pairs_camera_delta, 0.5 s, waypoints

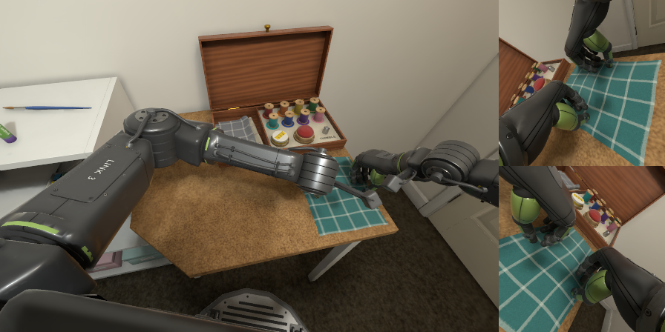R 302 45 598, 1 61 79, -43 -71 55, 21, tips 15 18 125, 21 58 125, 4 50 126, -13 47 121, -28 51 109. L 186 68 581, 1 61 79, -53 67 -51, 8, tips 16 -38 124, 21 -58 125, 4 -64 125, -12 -54 122, -28 -57 109. Base. Head 9 52. Camera 513, 0 -62 -78

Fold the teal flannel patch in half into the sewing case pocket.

R: position x=+0 y=+0 z=+1 grip=-21 thumb thumb_x=+3 thumb_y=+41 thumb_z=-13 index index_x=-2 index_y=-19 index_z=-8 middle middle_x=+1 middle_y=-11 middle_z=-5 ring ring_x=+0 ring_y=+0 ring_z=+0 little little_x=+1 little_y=-1 little_z=+0 | L: position x=+0 y=+1 z=+2 rotation rx=-0.2 ry=-0.1 rz=+0.1 grip=-8 thumb thumb_x=-1 thumb_y=-9 thumb_z=-1 index index_x=+0 index_y=+7 index_z=+0 middle middle_x=+0 middle_y=-1 middle_z=+0 ring ring_x=+0 ring_y=+7 ring_z=+0 little little_x=+0 little_y=+8 little_z=+0 | base forward=+0 left=+0 turn_left=+0.0
